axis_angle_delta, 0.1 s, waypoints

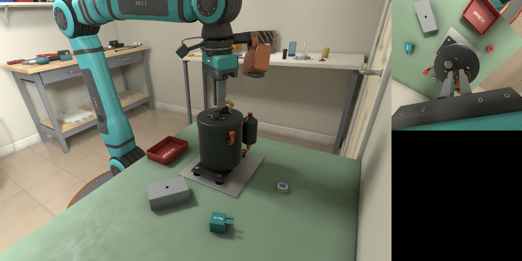R 492 -164 204, 0 0 -100, -51 86 0, 13. Camera 572 -703 407, -24 86 -46, 97 23 -7

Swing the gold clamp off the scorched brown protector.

position: 0.1 0.0 0.0; rotation: -0.01 0.00 -1.00 31.5; gripper: 0.0
